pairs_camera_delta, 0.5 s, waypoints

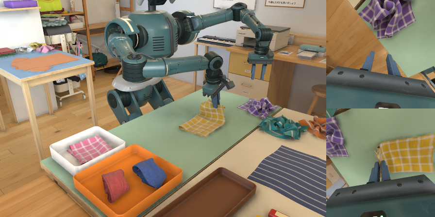R 225 -19 1166, 18 77 61, -62 57 -54, 6. L 472 -157 1377, 0 91 43, -100 -3 6, 35. Base. Camera 565, -1 -91 -42

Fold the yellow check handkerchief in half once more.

R: position x=-23 y=+14 z=-25 rotation rx=+5.9 ry=+2.3 rz=-4.6 grip=-1 | base forward=+0 left=+0 turn_left=+0.0
